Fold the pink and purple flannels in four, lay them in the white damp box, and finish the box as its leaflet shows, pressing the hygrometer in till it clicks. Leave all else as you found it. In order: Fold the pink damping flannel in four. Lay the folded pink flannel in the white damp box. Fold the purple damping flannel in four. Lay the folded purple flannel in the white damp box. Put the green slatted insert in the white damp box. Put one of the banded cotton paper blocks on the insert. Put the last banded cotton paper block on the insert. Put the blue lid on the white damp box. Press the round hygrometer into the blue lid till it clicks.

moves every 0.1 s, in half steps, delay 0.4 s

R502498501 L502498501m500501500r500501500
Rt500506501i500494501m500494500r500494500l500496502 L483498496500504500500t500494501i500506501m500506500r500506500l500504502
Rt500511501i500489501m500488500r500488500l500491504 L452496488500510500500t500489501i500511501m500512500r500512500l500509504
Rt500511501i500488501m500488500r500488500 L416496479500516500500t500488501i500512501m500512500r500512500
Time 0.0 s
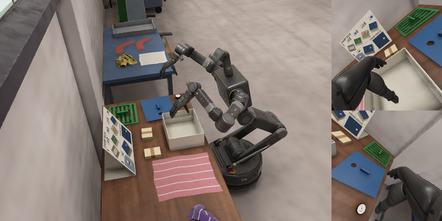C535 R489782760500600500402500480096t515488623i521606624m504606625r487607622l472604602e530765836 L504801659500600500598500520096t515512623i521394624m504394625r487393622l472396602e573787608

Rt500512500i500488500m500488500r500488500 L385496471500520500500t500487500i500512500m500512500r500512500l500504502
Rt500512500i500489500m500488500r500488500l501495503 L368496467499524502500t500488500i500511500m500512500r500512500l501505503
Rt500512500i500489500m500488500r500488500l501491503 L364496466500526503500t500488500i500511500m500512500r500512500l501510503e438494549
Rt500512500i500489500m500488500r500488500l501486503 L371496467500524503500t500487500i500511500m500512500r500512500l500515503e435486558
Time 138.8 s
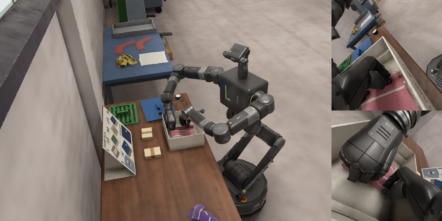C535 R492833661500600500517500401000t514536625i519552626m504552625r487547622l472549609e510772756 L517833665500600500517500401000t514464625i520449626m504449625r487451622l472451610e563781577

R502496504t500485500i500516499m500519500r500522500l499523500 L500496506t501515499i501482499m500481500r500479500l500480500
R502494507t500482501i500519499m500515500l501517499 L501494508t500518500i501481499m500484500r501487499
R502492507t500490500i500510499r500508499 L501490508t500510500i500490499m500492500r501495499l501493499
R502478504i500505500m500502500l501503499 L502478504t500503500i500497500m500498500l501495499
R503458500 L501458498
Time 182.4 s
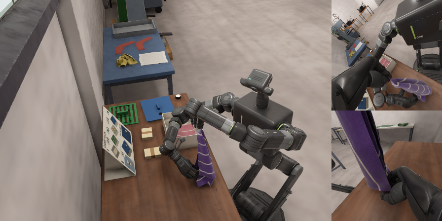C535 R524827551563575519530499404028t515525624i521568625m504568626r487569622l473571609e506790638 L530748554500600500473500404000t511455624i521453625m504450627r487453622l472451609e584723497

hold
hold
hold
Rt500502500i500499500m500497499r500497500l500498500
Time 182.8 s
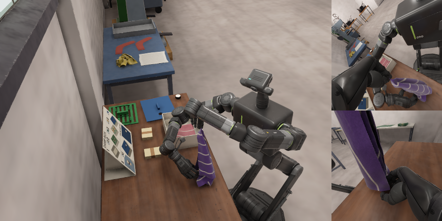C535 R524827551563575519530499404028t515525624i521568625m504568626r487569622l473571609e506790638 L530748554500600500473500404000t511455624i521453625m504450627r487453622l472451609e584723497

Rt500505500i500496500m500494499r500494500l500495500
Rm500494500
Rt500504500i500496500m500495500r500494500l500495500
Rt500504500i500496500m500495500r500494500l500495500
Ri500496500m500495500r500494500l500495500
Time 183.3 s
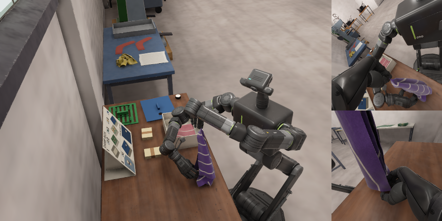C535 R524827551563575519530499404024t515527624i521567625m504566625r487566622l473569609e506790638 L530748554500600500473500404000t511455624i521453625m504450627r487453622l472451609e584723497

Rt500504500i500496500m500495500r500494500l500495500
Rt500504500i500496500m500495500r500494500l500495500
Rt500504500i500496500m500495500r500494500l500495500
Rt500504500i500495500m500495500r500494500l500495500
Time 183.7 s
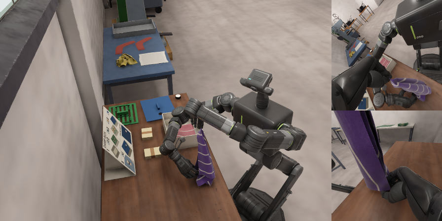C535 R524827551563575519530499404013t515532624i521562625m504559625r487559622l473562609e506790638 L530748554500600500473500404000t511455624i521453625m504450627r487453622l472451609e584723497

Rt500504500i500495500m500495500r500494500l500495500
Rt500504500i500495500m500495500l500495500
Rt500504500i500495500m500495500l500495500
Rt500506500i500494500l500496500
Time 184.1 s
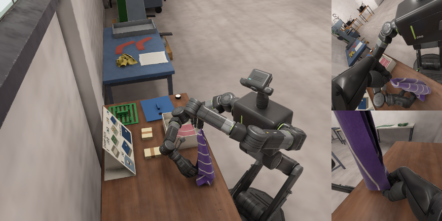C535 R524827551563575519530499404004t515536624i521558625m504554625r487552622l473557609e506790638 L530748554500600500473500404000t511455624i521453625m504450627r487453622l472451609e584723497

Rt500507500i500494499
Rt500507498i500496498m500496498
Rt501515495i499492497m501494497
Rt502523491i498488495m501492496
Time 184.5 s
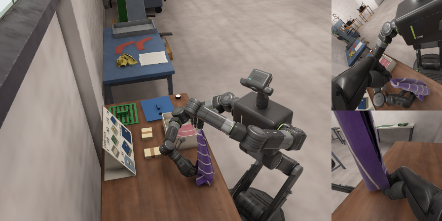C535 R524827551563575519530499404000t515538625i521553626m504550626r487547622l472551609e506790638 L530748554500600500473500404000t511455624i521453625m504450627r487453622l472451609e584723497

Rt502526489i498488495m501492496
hold
hold
hold
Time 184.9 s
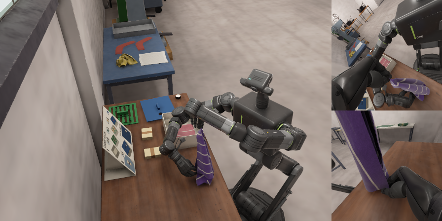C535 R524827551563575519530499404000t515538626i521550625m504549626r487547622l473549609e506790638 L530748554500600500473500404000t511455624i521453625m504450627r487453622l472451609e584723497

R503496500 L504498498500498500500
R502484501500506503500 L507496482500492500500
R502470501501516508500 L510496464500482500500
R499452502500526513500 L516494440500472500500e532512443
R502442501498530514500 L518494426500466500500
R499436502498534514500 L519494419500462500500
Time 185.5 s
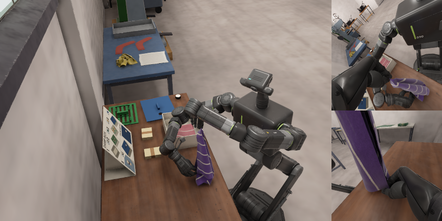C535 R524827551563575519529500404000t515538626i520549625m503547626r487547622l473549609e506790638 L530748554500600500474500404000t511455624i521453625m504450627r487453622l472451609e584724497

R500434503498534514500 L517494418500460500500
R500434503500534516500e502452541 L516496422500460500500e561498447
R503436500503534515500 L515498426500460500500e560494454
R505438497504534514500 L514498431500458500500
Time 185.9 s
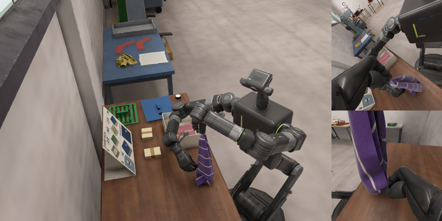C535 R523816551558581506508501400000t515538626i520549625m503547626r487547622l473549609e506783648 L533748539500600500497500400000t511456624i522453625m504450627r487453622l472451609e593725483

R510440495504532514500 L511498434500460500500
R510440495507532514500 L509500437500460500500
R508440494507532514500 L509500440500460500500
R508440494507532514500 L509500440500460500500
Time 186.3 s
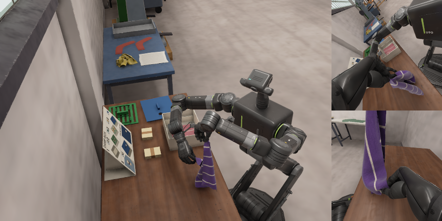C535 R522804550549587494484502401000t515538626i520549625m503547626r487547622l473549609e506774654 L535747524500600500525500403000t512456624i522452625m504450627r487453622l472451609e605725473

R510440495507532514500 L512500439500460500500e551492480
R511440493507534514500 L512500439499460502500
R511440493507534514500 L512500439499460502500
R511442493507532514500 L509500440500460500500
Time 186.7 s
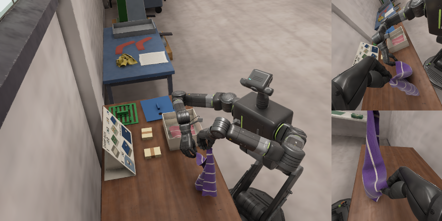C535 R523794549539591488465503406000t515538626i520549625m503547626r487547622l473549609e505769654 L536748513500600500549500413000t512456624i522452625m504451627r487453622l472451609e613725468

R508444494507532514500t502526490 L506500440500460500500
R508446494508534512500 L505500444500460500500
R508446494509534511500 L506500450500460500500e537488497
R511450493511534509500 L506500453498460499500
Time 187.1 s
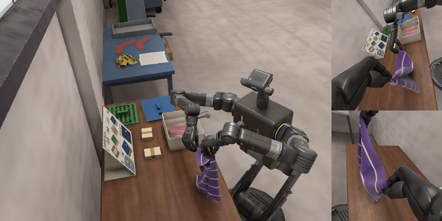C535 R524782548526595485444502417000t515538626i520549625m503547626r487547622l473549609e503761649 L538748501500600500571500430000t512456624i522452625m504451627r487453622l472451609e623724464

R509452492512534507500 L503500453497458500500
R508454494512534505500e508436441 L502500454499460502500
R508452494512534505500e514428449 L503500453500460500500
R508452494513536506500e523418451 L503500453500460500500
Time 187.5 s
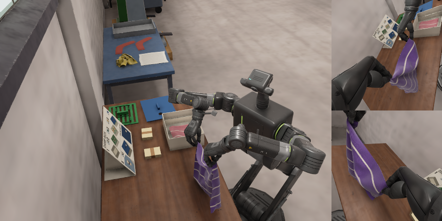C535 R525771546515598485426501433000t515538626i520550625m503547626r487547622l473549609e501751638 L539749489500600501588500452000t512456624i522452625m504451627r487453622l472451609e631724463

R508452494512536507500e531414453 L502500454499460502500
R508454494512534507500e536416460 L502502454499460502500
R508456494510532506500e540422465 L502500457500462500500
R505464497509528505500e540432474 L501500464500466500500
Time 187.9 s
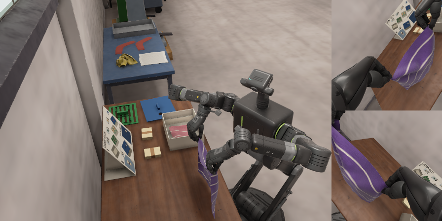C535 R526762545508599490412502453000t515538626i520550625m503547626r487547622l473549609e502738627 L539749479500600500598500479000t512456624i522452625m504451627r487453622l472451609e636722463

R503474497507522504500e538444480 L499500476498474499500
R500482500506514502500e528460492 L500498487498484499500
R502488501e517474501 L500496494
Re510484506
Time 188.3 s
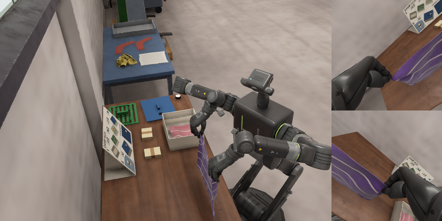C535 R527753543501600498403501478000t515538626i520550625m503547626r487547622l473549609e511718617 L540750469500600501600500510000t512455624i522452625m504451627r487453622l472451609e639720463

hold
Re505492507
R500498503
hold
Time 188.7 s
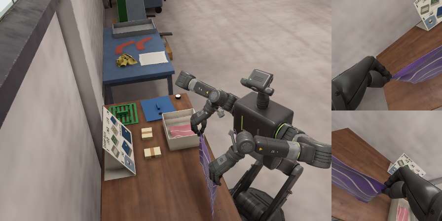C535 R527750543500600501401500484000t515538626i520550625m503547626r487547622l473549609e515712616 L539750466500600500599500517000t512455624i522452625m504451627r487453622l472451609e639719464

hold
hold
hold
R502498504
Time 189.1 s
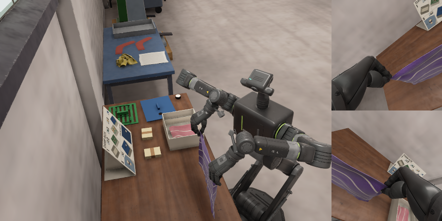C535 R527750543500600501401500484000t515538626i520550625m503547626r487547622l473549609e516711617 L539750466500600500599500517000t512455624i522452625m504451627r487453622l472451609e639719464

R500498506 L500496506
hold
hold
L500498503
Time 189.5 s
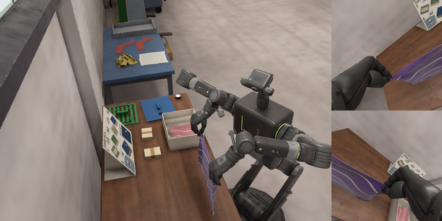C535 R527750543500600501401500484000t515538626i520550625m503547626r487547622l473549609e516711617 L539750467500600500599500516000t512455624i522452625m504451627r487453622l472451609e639719464

hold
hold
hold
hold
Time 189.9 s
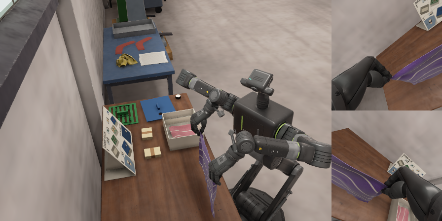C535 R527750543500600501401500484000t515538626i520550625m503547626r487547622l473549609e516711618 L539750467500600500599500516000t512455624i522452625m504451627r487453622l472451609e639719464

hold
R522506511e514480509 L524506502
R543516518497500500500e530462514 L544518503
R545532517e530464514 L548534502
R531548513e512488505 L534550500
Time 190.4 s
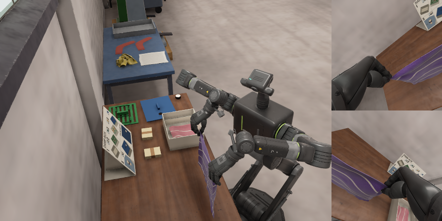C535 R527750543500600501401500484000t515538626i520550625m503547626r487547622l473549609e516711617 L539750467500600500599500516000t512455624i522452625m504451627r487453622l472451609e639719464

R495562506 L495564496500500500500
R459570499 L461572493
R437570494 L438570493
R430570493 L431568492e443512499
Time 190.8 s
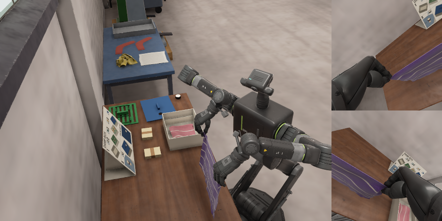C535 R533754546500600500401499483000t515538626i520550625m503547626r487547622l473549609e520705620 L546754467500600500599500517000t512455624i522452625m504451627r487453622l472451609e646721462

R428568492 L430566490e436514501
R427568491 L428566489e429520503
R420570490 L422570490e422528505
R414574490e466562506 L417574487e419534510
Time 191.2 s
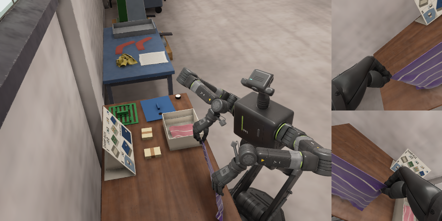C535 R526769545500600500401500483000t515538626i520550625m503547626r487547622l473549609e514713620 L539770465500600500599500516000t512455624i522452625m504451627r487453622l472451609e639727460

R411574491499502502500e471560504 L414572488e415540514
R412574489 L415570489499500502500e416546519
R415566489 L418566489e414550524
R422560490e488530498 L425560489e421550528
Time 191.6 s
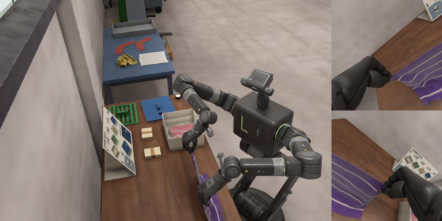C535 R511784542500600500401500483000t515538626i520550625m503547626r487547622l473549609e508724620 L524784463501600500599499516000t512455624i522452625m504451627r487453622l472451609e623732461

R444552495e487536497 L447552492e442544522
R473538498 L475536495e471526512
R522528505 L526526503
R565520510 L569522511
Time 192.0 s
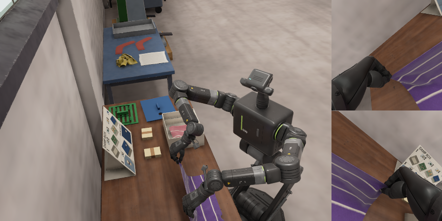C535 R493799540501600500401501484000t515538626i520550625m503547626r487547622l473549609e504733620 L506799460501600500599499516000t512455624i522452625m504451627r487453622l472451609e606742466

R592526515 L593526513
R592536515e500508472 L596536513
R573544512 L576544512
R549542507 L550542508
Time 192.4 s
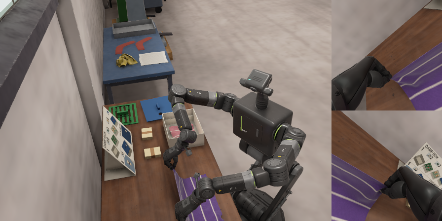C535 R489807539500600500401500484000t515538626i520550625m503547626r487547622l473549609e503737619 L502807460501600500599499516000t512455624i522452625m504451627r487453622l472451609e604744466

R523530507 L527530505
R510514503 L513512503
hold
hold
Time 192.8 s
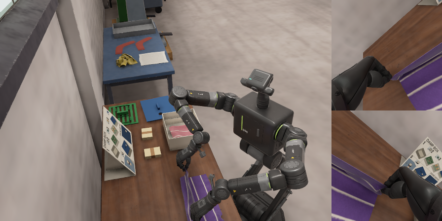C535 R508815542499600499401499484000t515538626i520550625m503547626r487547622l473549609e502739614 L521815462499600500599501516000t512455624i522452625m504451627r487453622l472451609e620743459

hold
hold
hold
hold
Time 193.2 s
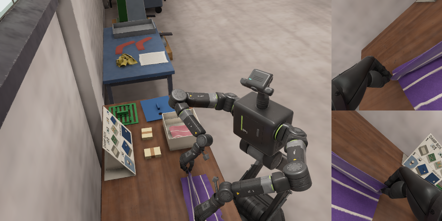C535 R510818542500600500401500484000t515539626i520550625m503547626r487547622l473549609e502741612 L523818463500600500599500516000t512455624i522452625m504451627r487453622l472451609e621743458

hold
L500498500
hold
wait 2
R518506510 L519506508
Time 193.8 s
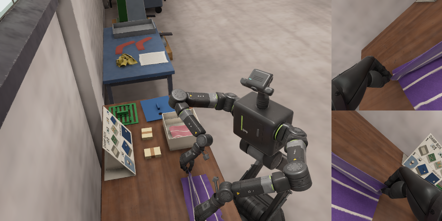C535 R510818542500600500401500484000t515539626i520550625m503547626r487547622l473549609e502741613 L523818463500600500599500516000t512455624i522452625m504451627r487453622l472451609e621743458

R534516518 L537514518
R553526527500498500500 L558524528e543510484
R562530529e501514477 L567528533e551522483
R566534530e503518469 L568534531500498500500e551524483
R560536525 L562536526e544520488
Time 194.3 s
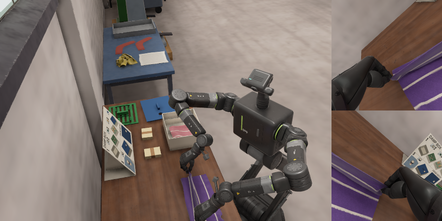C535 R511818543500600499401500484000t515539626i520550625m503547626r487547622l473549609e502741612 L524818463500600500599500516000t512455624i522452625m504451627r487453622l472451609e621743458

R549540520501498498500 L551540520
R538540514 L540540515
R526536509 L528536510
R519528505 L519526505
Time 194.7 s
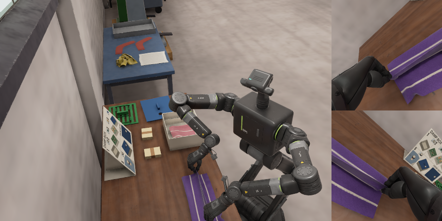C535 R522824548500600499401499483000t515539626i520550625m503547626r487547622l473549609e502744608 L536824469500600500599501517000t512455624i522452625m504451627r487453622l472451609e631746455

R510514503 L510512503
R505504504
hold
hold
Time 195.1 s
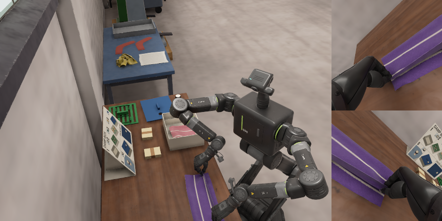C535 R531833551500600500402500482000t515539626i520550625m503547626r487547622l473549609e503751601 L545833472500600500599500517000t512455624i522452625m504451627r487453622l472451609e637752453

hold
R503498503t502521492i500491497m501498498r500502500l499502500 L503498503t505485494i498507497m500505497r500498500l499497500
R507498504t500505497i501505500m500510500r499513501l497511502 L506498502t504502499i500492502m500492499r499487501l498489501
R512498505t500486499i501520501m500522500r499523501l498523501 L512498502t504521501i500478502m499478500r499477501l498478501
R515498504t500478499i500524500m500525501r500522500l500524500 L515498504t504527501i500473501m500479500r500476501l500476500
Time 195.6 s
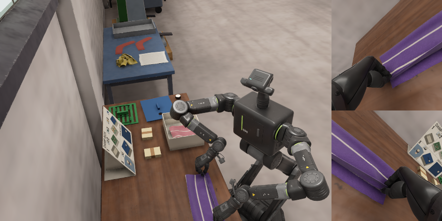C535 R532835551500600500402500482000t515539626i520550625m503547626r487547622l473549609e503752601 L546835472500600500599500517000t512455624i522452625m504451627r487453622l472451609e638752453

R517498504t500476500i500522499m501518500r501513499 L519498505t503526501i499475499m501483499r501486499
R522498505t499487500i500511499m501511500r501510499l501509499 L520498507t500513500i500487498m501491499r501491499l501490499
R526498506t500496500i500503499m501505499l501505499 L523498507t500504500i500496499l501495499
R529496506e508500475 L528496508
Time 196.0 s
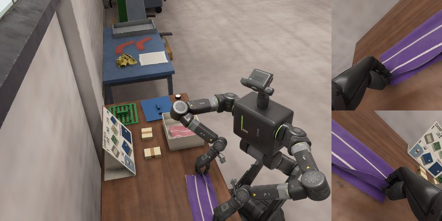C535 R533835551500600500402500482012t515535624i521561626m503561626r486564623l470565611e503752600 L547835472500600500599500517011t514465624i521441627m503437626r486436623l470436611e639753453

R533490507 L533488507t500499500e528494500
R535480508502500501500 L535478508e540490499
R528460508502496501500 L528458508500504500500e541490501
R516444506500490500500 L516444506500512500500e538488501
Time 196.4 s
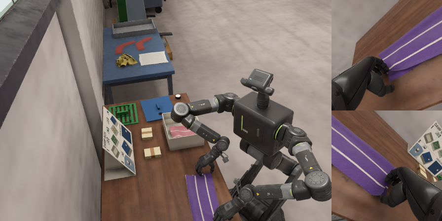C535 R539834552500600500402500482045t515517624i521576625m504576625r487577622l472579609e504754596 L552835473500600500599500517045t515484624i521423625m504424626r487424622l472421609e644753453

R503432503500478500500 L503430503500522500500e526478503
R496430502500472500500 L495428503500530500500
R494442500500472500500 L495442503500528500500
R496460502500476500500 L496460502500524500500
